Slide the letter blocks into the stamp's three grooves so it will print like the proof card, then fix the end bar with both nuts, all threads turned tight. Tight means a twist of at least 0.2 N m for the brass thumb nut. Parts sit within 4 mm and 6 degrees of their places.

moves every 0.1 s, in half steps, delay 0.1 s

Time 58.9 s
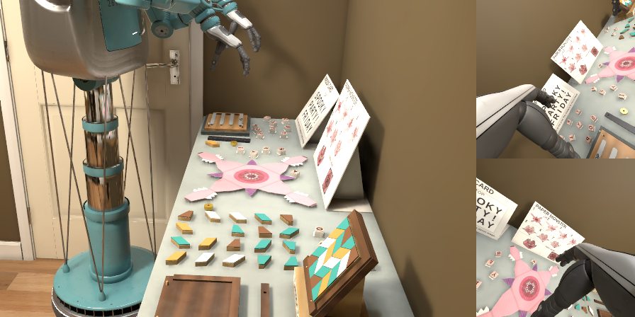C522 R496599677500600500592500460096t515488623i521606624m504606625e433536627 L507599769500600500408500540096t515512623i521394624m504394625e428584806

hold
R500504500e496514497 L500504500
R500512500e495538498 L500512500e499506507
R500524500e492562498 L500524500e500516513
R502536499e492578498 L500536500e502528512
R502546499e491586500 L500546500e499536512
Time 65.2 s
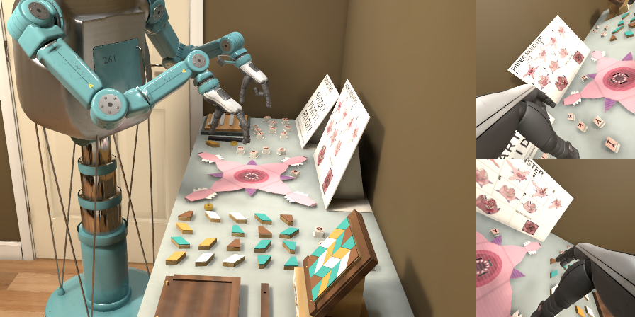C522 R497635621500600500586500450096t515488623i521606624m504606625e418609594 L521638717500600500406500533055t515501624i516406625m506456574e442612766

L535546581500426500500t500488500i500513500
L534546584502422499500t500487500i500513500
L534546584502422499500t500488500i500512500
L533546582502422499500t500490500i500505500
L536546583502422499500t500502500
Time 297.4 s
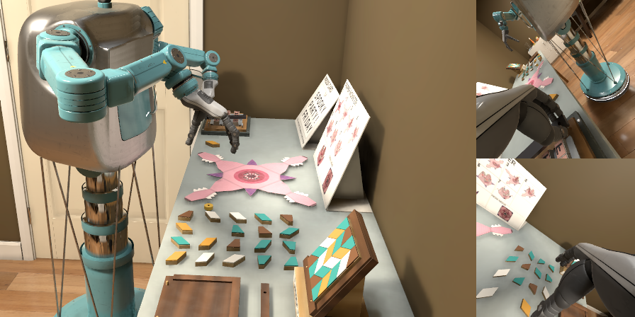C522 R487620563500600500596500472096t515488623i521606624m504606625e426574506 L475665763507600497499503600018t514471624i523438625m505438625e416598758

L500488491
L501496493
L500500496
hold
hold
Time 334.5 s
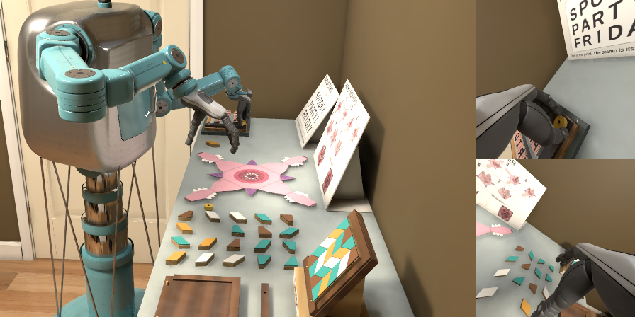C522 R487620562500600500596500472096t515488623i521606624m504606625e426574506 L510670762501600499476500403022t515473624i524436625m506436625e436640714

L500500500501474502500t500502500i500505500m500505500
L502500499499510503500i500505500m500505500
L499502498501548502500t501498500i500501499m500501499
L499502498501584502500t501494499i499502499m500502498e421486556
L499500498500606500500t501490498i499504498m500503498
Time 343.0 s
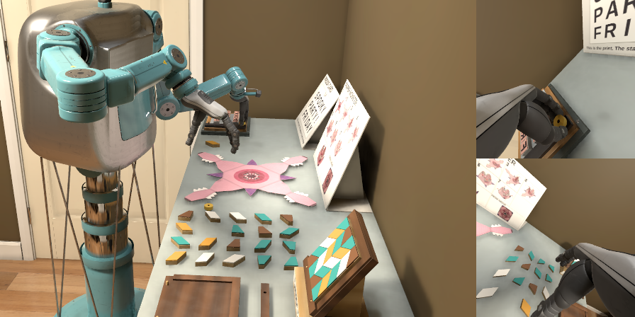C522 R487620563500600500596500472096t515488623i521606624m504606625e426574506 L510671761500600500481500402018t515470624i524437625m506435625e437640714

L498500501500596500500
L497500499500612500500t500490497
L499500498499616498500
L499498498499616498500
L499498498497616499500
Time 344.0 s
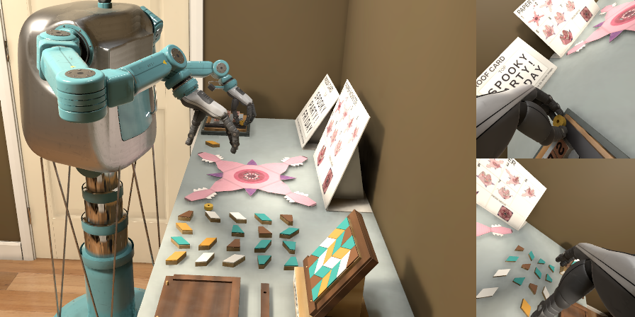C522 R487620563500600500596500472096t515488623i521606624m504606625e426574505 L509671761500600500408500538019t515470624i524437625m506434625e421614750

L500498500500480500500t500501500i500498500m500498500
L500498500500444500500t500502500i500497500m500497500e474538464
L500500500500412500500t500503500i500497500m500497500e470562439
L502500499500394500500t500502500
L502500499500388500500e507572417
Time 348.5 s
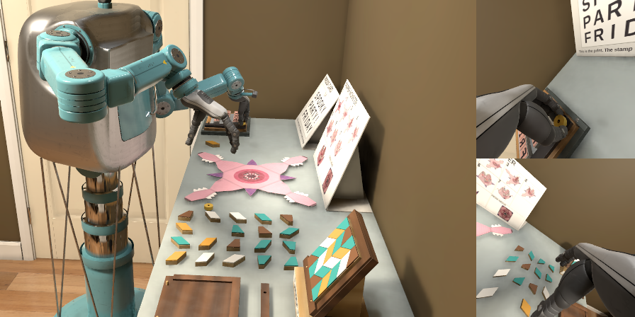C522 R487620562500600500596500472096t515488623i521606624m504606625e426574506 L510671761500600501459501409018t515469624i524436625m506436625e430638720

L500500500498614501500
L499500498499616498500
L499500498499616498500
L499500498497614499500
L499502498498612501500
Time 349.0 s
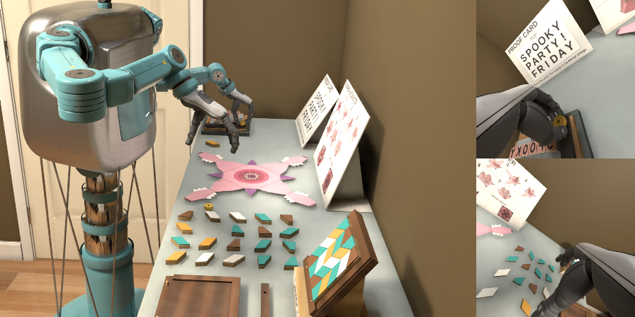C522 R487620563500600500596500472096t515488623i521606624m504606625e426574505 L509671761500600500401500489018t515469624i524437625m506436625e416621743

L499500498497598499500t500496499i499503499m500503499
L499498498497568499500t500499500i500501500m500501500
L499498498499532498500t501500500i500499500m500499500
L499500498500496500500t501501500i500498500m500498500
L499500498500462500500t501502500i500497500m500498500e481526476
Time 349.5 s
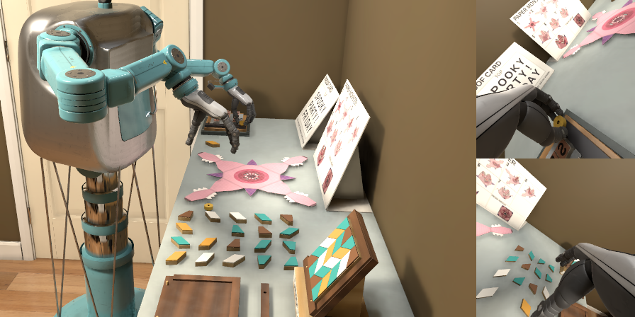C522 R487620563500600500596500472096t515488623i521606624m504606625e426574505 L509671761500600500407500536021t514471624i524436625m506434626e421613751

L500500500500426500500t501502500i500496500m500498500e468550454
L501500502500400500500t500502500m500498500e472564436
L503500501500390500500t500501500
L503498501502386499500i500499500
L503498501502384499500t500501500i500499500
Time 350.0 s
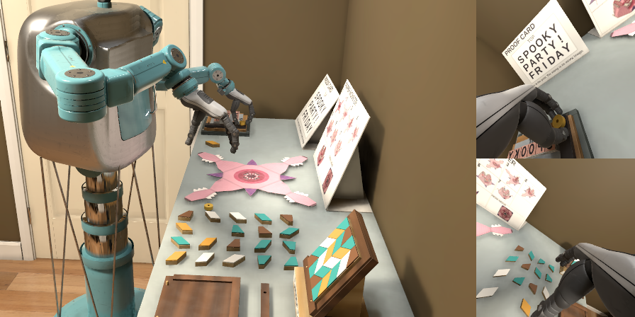C522 R487620563500600500596500472096t515488623i521606624m504606625e426574506 L509671761500600499411499454026t515473624i524432625m506431626e417629734

L503498501502384499500t500497501i500504500m500505500
L501498502503384501500i500505500m500506500
L500498500501394502500t500496500i500505500m500506499
L502498499501426502500t500495500i500501500m500500499
L500500500501462502500t500498499i499502499m500502499
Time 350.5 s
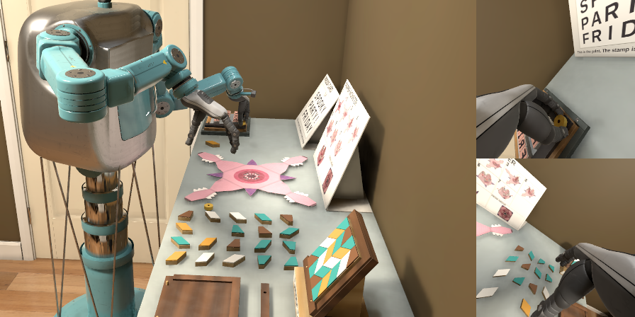C522 R487620562500600500596500472096t515488623i521606624m504606625e426574506 L510671761501600499483499401020t514470625i524435626m506435626e437639715

L500500500501500502500t501495499i499503499m500504499
L500500500501536502500t502492498i499505499m500506499
L500500500501574502500
L500500500500600500500m500503499
L499500498499612498500e411456584
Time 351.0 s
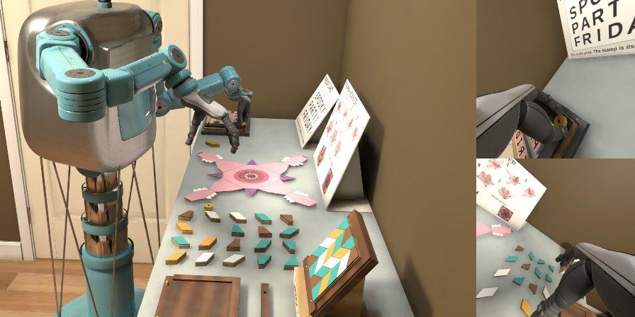C522 R487620563500600500596500472096t515488623i521606624m504606625e426574506 L509671761499600500445500417018t515470625i524436626m506437626e427637722

L499500498499614498500t501491497m500504498
L499500498499614498500t501490497i499506498
L499500498497614499500m500505498e478418594
L499500498498612501500
L501500497498602501500
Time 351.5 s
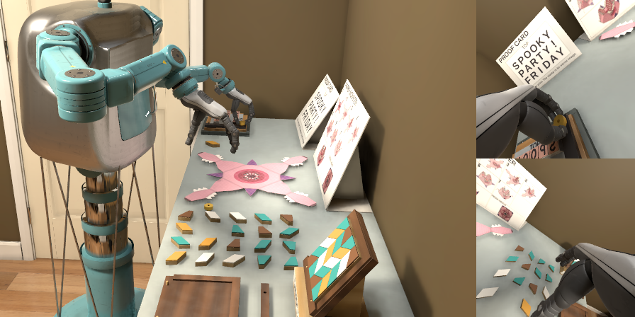C522 R487620563500600500596500472096t515488623i521606624m504606625e426574506 L509671761499600501400499505018t515469624i524436625m506437625e417618746

L501498497499574498500
L501498497499544498500
L500498496497520499500
L498498496498506501500
hold
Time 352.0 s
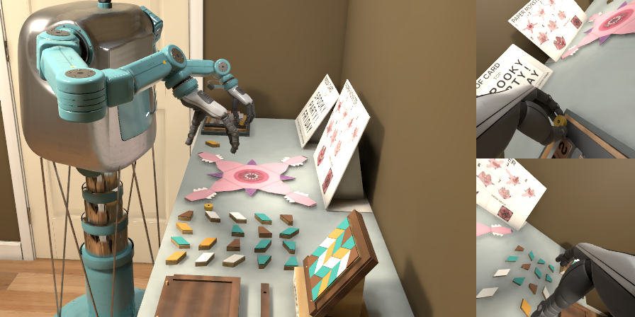C522 R487620563500600500596500472096t515488623i521606624m504606625e426574506 L509671762501600500409501542018t514470624i524436625m506437625e422613751

hold
L498500496498492501500t501493498i500504499m500503499
L498500496498478501500t500498500i500501500m500501500
L498500496500444500500t500501500i500499500m500499500e470538466
L498500496501410502500t501501500i500498500m500499500e464562442
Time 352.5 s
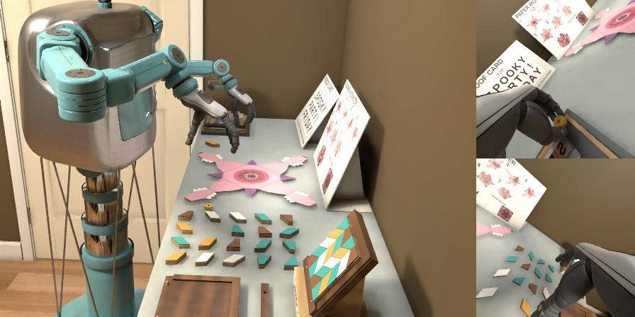C522 R487620563500600500596500472096t515488623i521606624m504606625e426574506 L509671761500600500403500525020t513471624i524436625m506436626e419616748

L498500496500390500500t502502500i500497500m500498500
L500500500500384500500t501502500i500497500m500499499e500574416
L501500502500384500500t500503500m500499499
L501500502502382499500t501497500i500502500m500502499
L501498502502382499500t501495500i500505500m500501500
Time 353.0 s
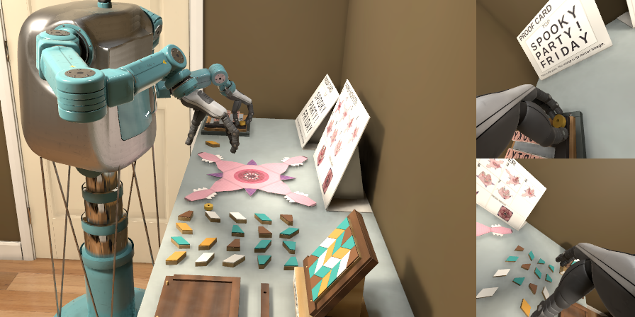C522 R487620563500600500596500472096t515488623i521606624m504606625e426574506 L509671761500600499435499424024t515472624i524434625m507433625e422634727

L503498501502384499500m499500500
L500498500503406501500t500496500i500499500m500499500
L498498501503434501500t500498500i499501500m500501500
L498498501501476502500t501495498i499504499m500504499
L500498500501518502500t501493498i499506499
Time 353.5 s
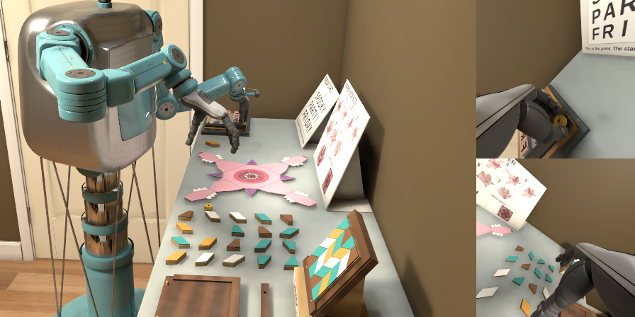C522 R487620562500600500596500472096t515488623i521606624m504606625e426574506 L509671761500600500486500401020t515469625i524435626m506434625e438640713

L500500500500562500500t501497499i500504499m500502500
L500500500500594500500t501496499e414480564
L500500500500610500500t501495499i499504499m500501500
L500500500499614498500t501494498i499505498m500501499
L499500498499614498500t500493498m500502499
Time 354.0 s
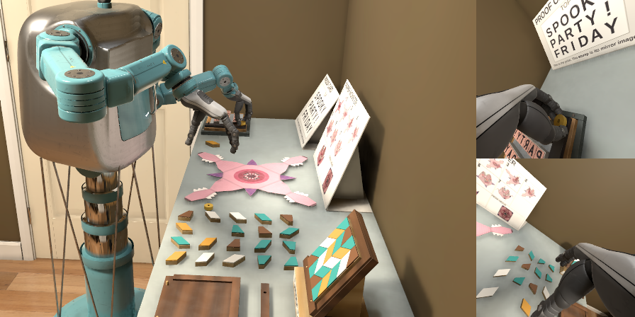C522 R487620563500600500596500472096t515488623i521606624m504606625e426574506 L509671761499600501419500441019t515469624i524435626m506436625e420633729

L499498498497614499500t501492498i499506499
L501498497497612499500t501491498i499507499m500503499e499420587
L499500498497608499500t502493498i499506499m500503499
L501498497497584499500t501497499i500502499m500501500
L501498497499552498500t501500500i500499500m500499500
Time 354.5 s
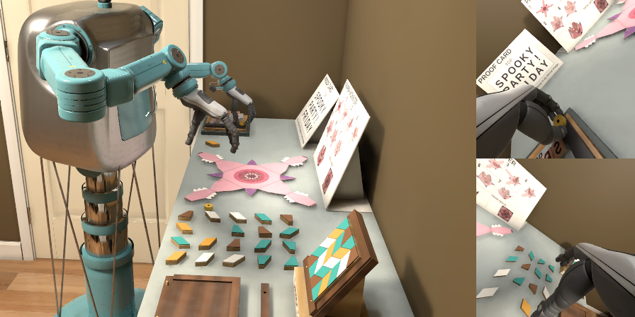C522 R487620563500600500596500472096t515488623i521606624m504606625e426574506 L509671761500600500405500532019t514469624i523435626m506436625e420615749

L501498497499512498500t500501500i500498500m500498500
L499498498500480500500t500501500i500497500m500497500
L501500497500442500500t500502500i500497500m500497500e472538465
L500500500500412500500e470562439
L500500500500394500500m500499500
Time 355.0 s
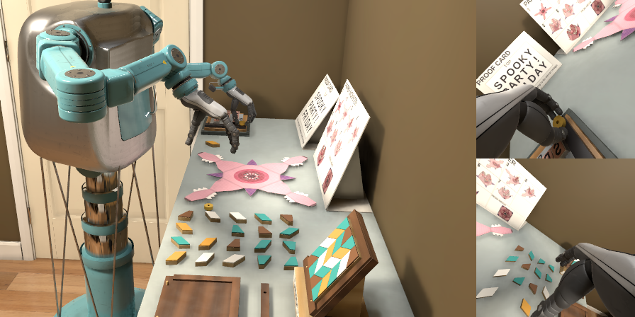C522 R487620563500600500596500472096t515488623i521606624m504606625e426574506 L509671761500600500400500503025t514472624i524432626m506432625e417621743

L501498502500386500500t501502500
L503498501502384499500t501502500e535576404
L503498501502384499500t501499500i500502500
L502500499502384499500t500495500i500506500m500504500
L500500500501386502500
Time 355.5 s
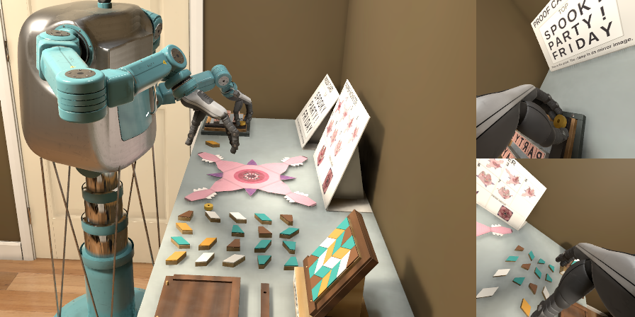C522 R487620562500600500596500472096t515488623i521606624m504606625e426574506 L509671761501600499446500416024t515472624i524434626m506432625e427638720

L500498500501408502500t500496500m500504500
L500498500501442502500t500501500i500500499m500504500
L499500498503482501500t501501500m500504500
L499500498501516502500t501497499i500504499m501500500
L500500500501556502500t502492498i499506499m500501499e447492537
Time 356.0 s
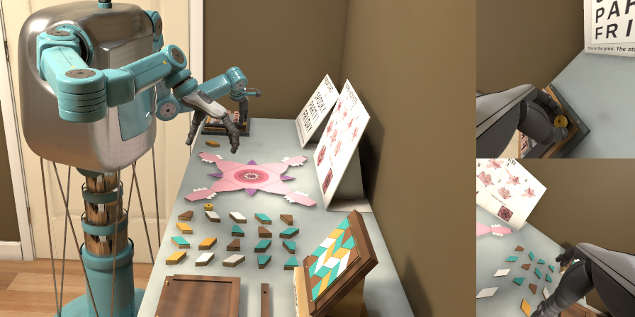C522 R487620563500600500596500472096t515488623i521606624m504606625e426574506 L509671761500600500483500402020t515471624i524435625m506436626e438640712

L500500500500590500500t501491498i499507499m500502498
L499500498500608500500m500503499
L499500498500614500500t501492498m500503499
L501500497500616500500t501491498i499508498m500504499
L499500498497614499500
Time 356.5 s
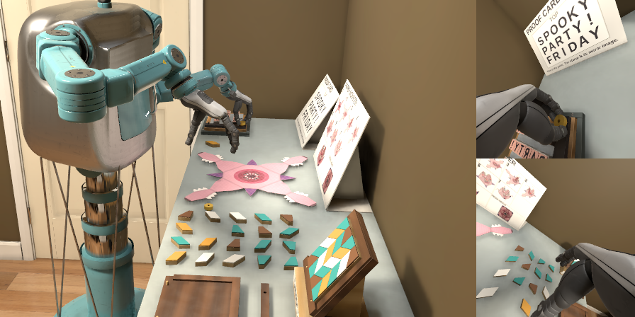C522 R487620563500600500596500472096t515488623i521606624m504606625e426574506 L509671761499600501410500456018t514469624i524436626m506436625e418630732

L499500498497612499500
L499500498497610499500e521432573
L501500497497590499500
L501500497497558499500
L498498496498530501500t504489497
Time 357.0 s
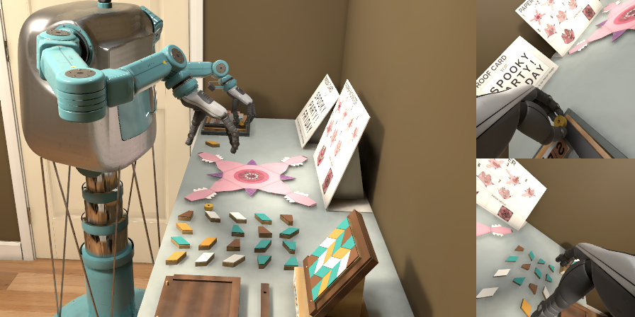C522 R487620563500600500596500472096t515488623i521606624m504606625e426574506 L509671761500600500407500537018t513470624i524437626m506437625e422616749

L498500496500512500500
hold
hold
L500500496498492501500t502492498i499504499m500502499
L500500496498480501500t501498500i500501500m500501500
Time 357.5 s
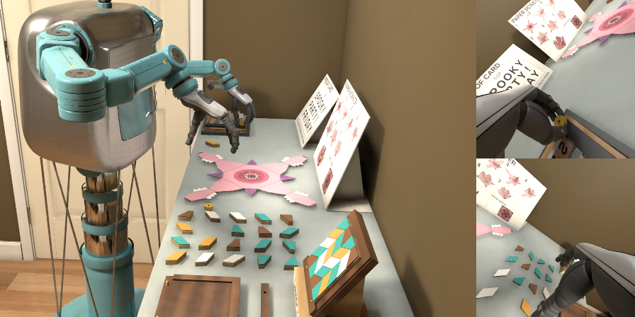C522 R487620563500600500596500472096t515488623i521606624m504606625e426574506 L509671761501600500408500540018t513470624i524437626m506437625e422615749

L498502496499446503500t500501500i500499500m500499500
L498502496499414503500t501501500i500498500m500498500
L499500498500396500500t501502500i500498500m500498500e470556444
L501500502501388497500t501502500i500497500m500498500
L501500502501384497500t500504500i500496500m500498499
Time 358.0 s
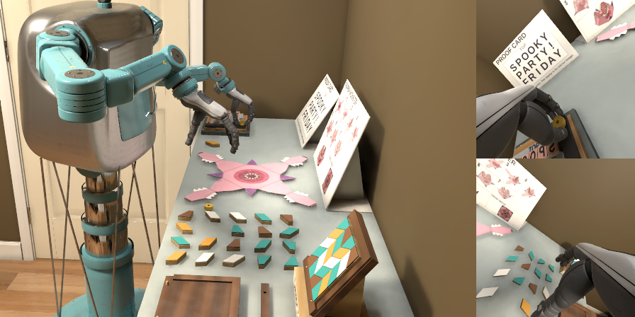C522 R487620562500600500596500472096t515488623i521606624m504606625e426574505 L509671761500600500405499469024t513472624i524434626m506432626e416626738

L501500502502382499500t502497500i500503500m500501500
L503498501502382499500t502494500i500506500m500501500
L503498501500384500500m500499500
L500498500501404502500t500495500i499501499m500499500
L498498501501432502500t501497499i499504499m500502500
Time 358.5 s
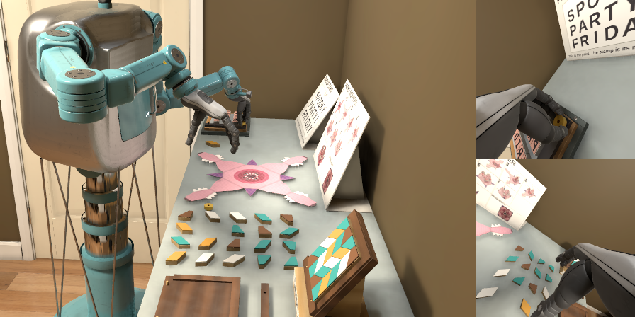C522 R487620562500600500596500472096t515488623i521606624m504606625e426574506 L510671761501600499474499403021t515469625i525436626m506432625e434639717

L498498501503472501500t501493498i499506498m500505499
L498500501503512501500t501490497i499509498m500506498
L498500501501558502500t501491497i499507498
L498500501500592500500t501490497i498507498e417476561
L498500501500610500500
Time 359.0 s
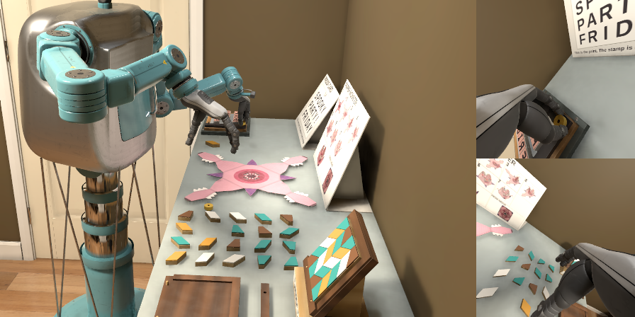C522 R487620562500600500596500472096t515488623i521606624m504606625e426574506 L510671761500600500452500412018t516469624i525437626m506435624e428638721

L498498501500616500500t500490497
L499498498499616498500
L499500498497616499500
L499500498497612499500e496418586
L500500500497606499500
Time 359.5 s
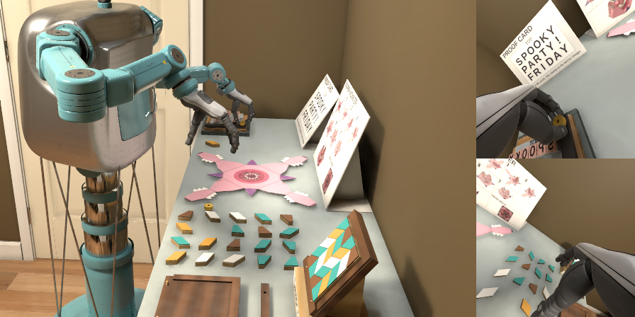C522 R487620563500600500596500472096t515488623i521606624m504606625e426574506 L509671761499600500400499497017t515468624i524437626m506435625e416619745

L500498500499586498500
L500496500499556498500
L502496499499530498500
Lt501492498m500502500
Lt501493499i499505499
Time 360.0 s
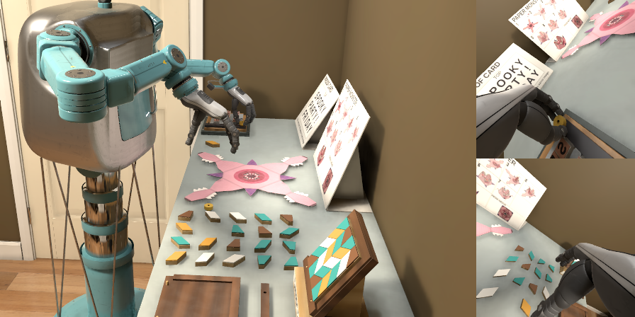C522 R487620563500600500596500472096t515488623i521606624m504606625e426574506 L509671761500600500409500542018t514469624i524437626m506435625e422613751

Lt501492498
Lt501491497
L500500500500496500500t501495498i500502499m500501499
L502500499500488500500t500500499i500500499m500499500
L502500499501464502500t500501500i500499500
L500502500501432502500t500501500i500498500m500498500e464522479
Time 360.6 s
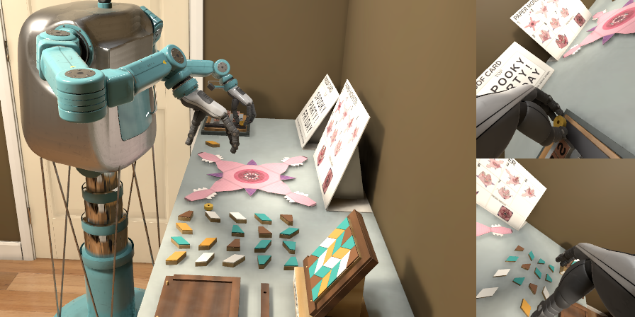C522 R487620563500600500596500472096t515488623i521606624m504606625e426574506 L509671761500600500405500531021t514472624i524437625m506434625e420613750

L500502500500414500500t501501500i500497500m500497500
L500500500501408497500t501503500i500496500m500496500e478556446
L502498499501406497500t501505500i500494500m500496500
L502500499500404500500i500496500m500499500
L500500500500404500500
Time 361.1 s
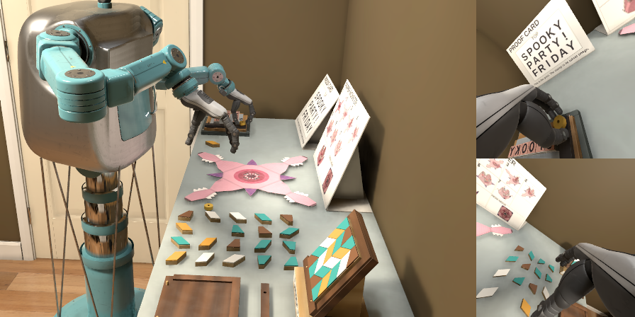C522 R487620563500600500596500472096t515488623i521606624m504606625e426574506 L510671761500600500413500451031t515476624i524430626m506430625e417628736

L500500500500406500500t500499500i500501500m500500501
L500502500501406502500t500495500i500506500m500504500
L501502497501406502500m500505500
L501502497501424502500t500496500i500506500m500505500
L501502497501454502500t500497500i500506500m500505500
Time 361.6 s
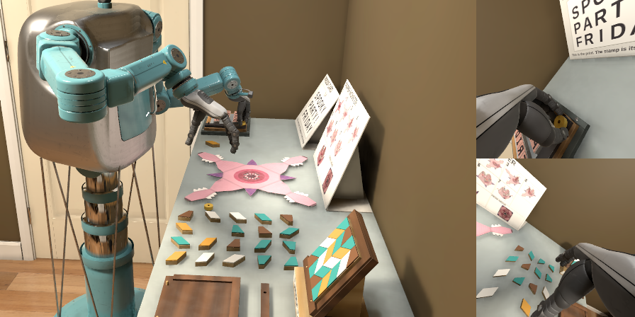C522 R487620562500600500596500472096t515488623i521606624m504606625e426574506 L510671761501600500476500403022t515472624i524435626m506435625e433638719

L499502498499480503500t500499500i500501500m500505500
Lt501500500i499502499m500501500
Lt502486496i498509497m500506497
L499502498500504500500t503473490i497515495m499512494
L499500498500520500500t504466485i497519493m499516492
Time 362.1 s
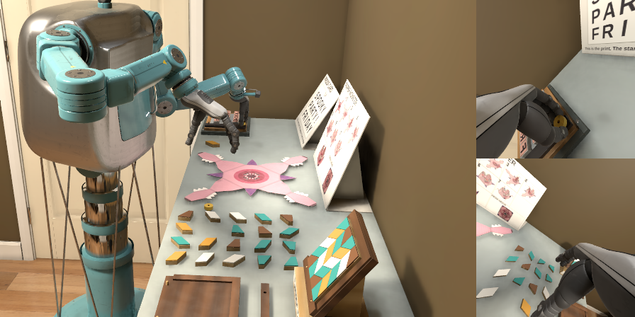C522 R487620563500600500596500472096t515488623i521606624m504606625e426574506 L510671761500600500482500402017t514469623i524437626m506437625e436639718

L499500498500544500500t504468486i497519493
L500500500500560500500i497520492m500516493
L500500500500566500500t504472489i497518493m500514494e441476547
L500500500500566500500t503478492i497515495m500511496
L500500500500564500500
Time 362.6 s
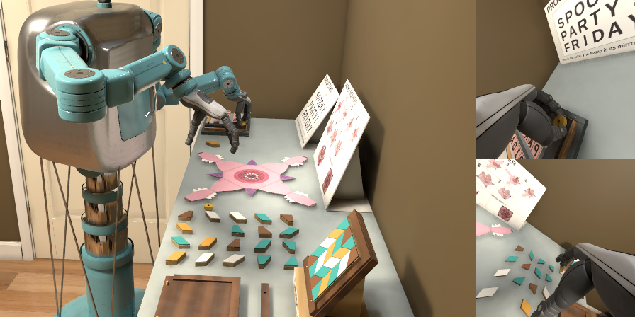C522 R487620563500600500596500472096t515488623i521606624m504606625e426574506 L509671761500600501438500422016t514469624i525438625m507438625e423634727

L499500498500564500500t504478492
L499500498497566499500m499511495
L500500500497548499500
L502500499500522500500t504474490i497517494m499513494
L501500497500506500500t503476491i497516494m499511495
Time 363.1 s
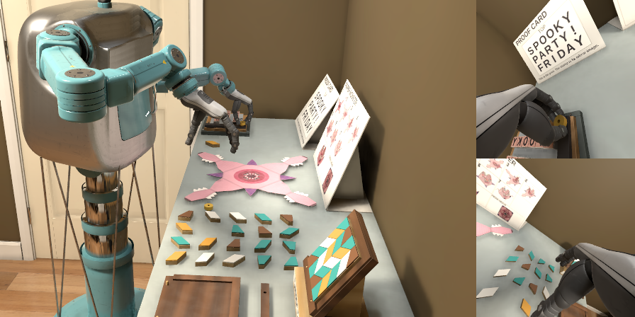C522 R487620563500600500596500472096t515488623i521606624m504606625e426574506 L509671761500600501409500458016t515469624i525438626m506438625e416626738

hold
Lt504471488i496517493m500513494
L499500498500514500500t505468486i496519493m500515493
L501500497500538500500
L501500497498554501500
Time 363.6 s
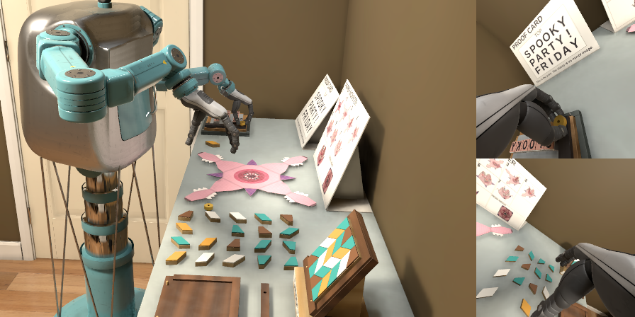C522 R487620563500600500596500472096t515488623i521606624m504606625e426574506 L509671761500600500405500470015t515469624i525439625m506438625e415623741

L502500499498558501500
L502500499500544500500
hold
hold
L501500497500504500500
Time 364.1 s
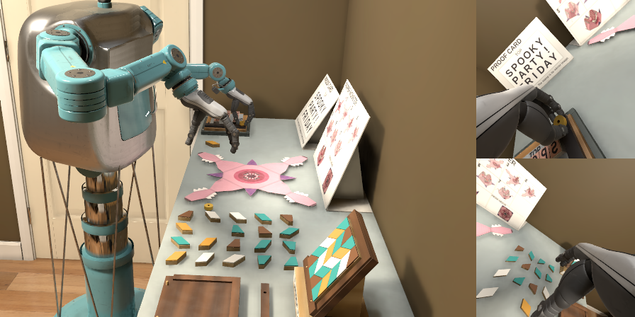C522 R487620563500600500596500472096t515488623i521606624m504606625e426574506 L509671761500600500400500499015t516469624i525439625m505439625e416616748

L501500497500524500500
L501500497498542501500
L501500497498552501500
L500500496500552500500
L500500496500534500500
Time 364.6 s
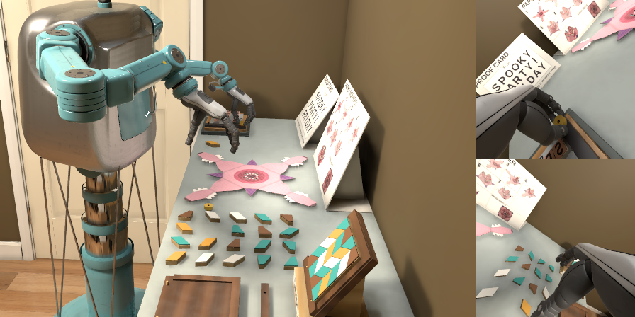C522 R487620563500600500596500472096t515488623i521606624m504606625e426574506 L509671761500600500406500534014t516469624i525440625m505439625e421611752

Lt502468485
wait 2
Lt500483495i497509497m500507497
L501500497t500501500i500501500m500501500
L499500498500498500500i500499500m500499500
L499500498500494500500t500501500i500499500m500498500
L497500499500490500500t500501500i500498500m500498500
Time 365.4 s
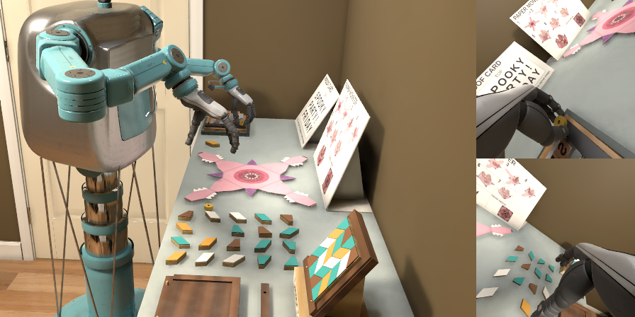C522 R487620562500600500596500472096t515488623i521606624m504606625e426574506 L510671761500600500408500538019t517472624i526438626m505438625e421611752

L499500498500478500500t500501500i500497500m500497500
L499502498499448503500t500506500i500492500m501493500e472536470
L499502498499416503500t499505500i499493500m501492500
L500500500500396500500t499503500m501496500e476570434
L501498502503390496500t499500500i499499499
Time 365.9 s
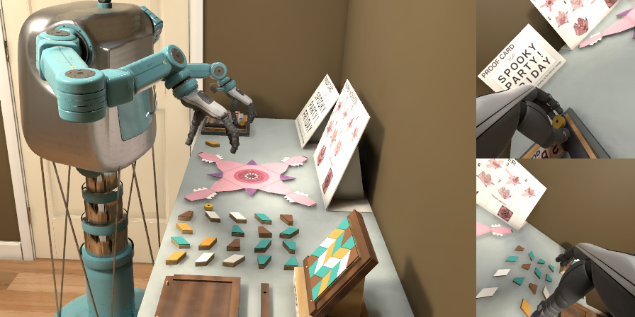C522 R487620562500600500596500472096t515488623i521606624m504606625e426574506 L509671761499600499400499493032t516477624i525430626m506430625e416621743

L501498502502386499500
L503498501502386499500t500498500i499503500
L502498499503386501500t500495500i500504500m500504500
L500500500501388502500
L501500497501416502500t500496500i500505500m500504500
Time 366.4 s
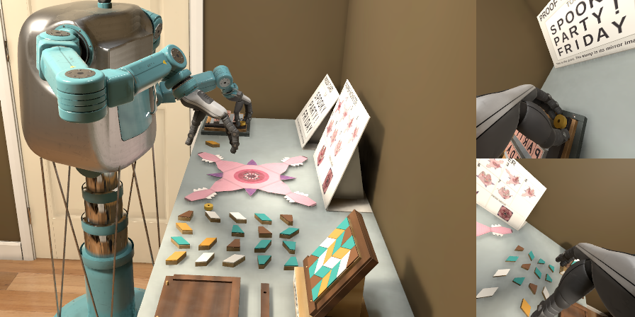C522 R487620562500600500596500472096t515488623i521606624m504606625e426574506 L509671761501600500455500411026t515474624i524433625m506432625e430638721

L501500497501454502500t500497500m500504500
L500500500501482502500t500497500i500504500m500504500
Lt500499500i500499500m500504500
Lt500498499i499502499m500501499
L500502500501506502500t501484495i498509497m500507497
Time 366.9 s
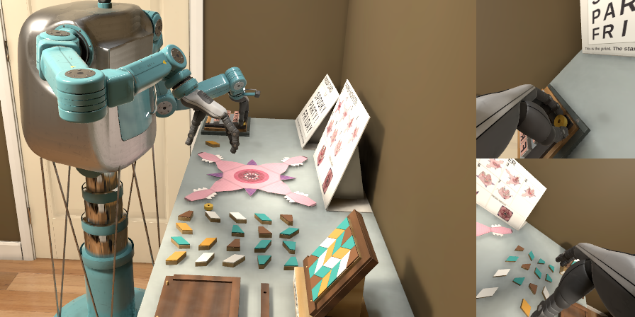C522 R487620563500600500596500472096t515488623i521606624m504606625e426574506 L509671761500600500484500401020t515471624i524435626m506436625e436639717

L500502500500524500500t502475491i498514496m500511495
L498500501500548500500
L500500500500562500500
L500500500500566500500i498513496
L502500499500566500500t501474490i497515495m499510496e446470552
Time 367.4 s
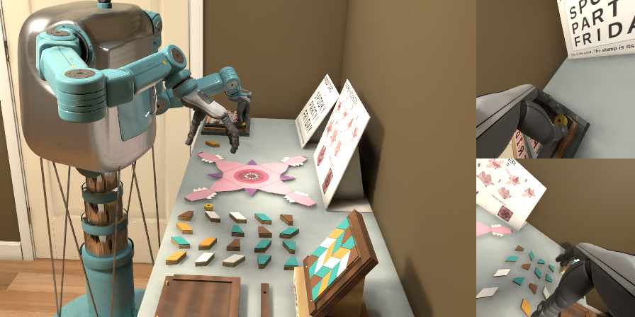C522 R487620563500600500596500472096t515488623i521606624m504606625e426574506 L509671761500600500451500413016t516469624i524436625m506438624e426636724

L501500497499566498500t502471488i497517494m499512495
L501500497497566499500t502468486i497519493m499513494
L501500497498564501500t501468486
L501500497500544500500t499469486
Lt497470486
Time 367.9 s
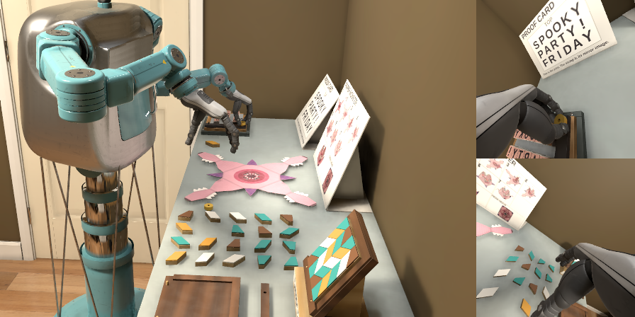C522 R487620563500600500596500472096t515488623i521606624m504606625e426574506 L509671762500600501411500454014t521467623i524436626m505440624e416627737

L503498496499504498500
hold
L503498496498502501500t495471486i497520492
L503498496498518501500
L503500496500542500500t494471486
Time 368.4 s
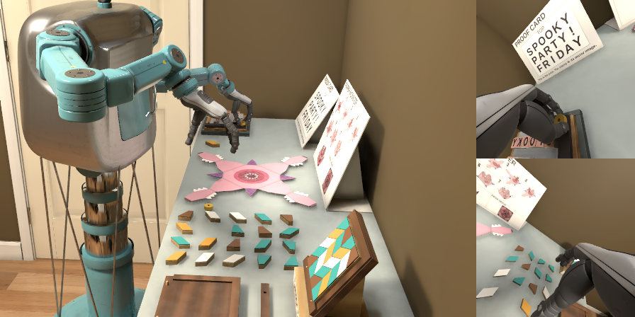C522 R487620563500600500596500472096t515488623i521606624m504606625e426574506 L509671762500600500409500459013t521466623i524436625m504440624e416625739

L503500496500554500500
L503500496498556501500t493471487
L503498496498540501500
Lt492471487
hold
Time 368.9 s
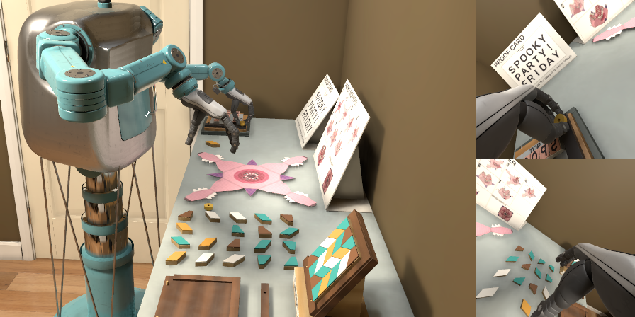C522 R487620563500600500596500472096t515488623i521606624m504606625e426574506 L509671762500600500400500497013t521466623i523436625m504441624e416617747

Lt490471486m502510495
L502498495500504500500
L502498495500524500500
L502498492500548500500
L502498492497542499500t489471486
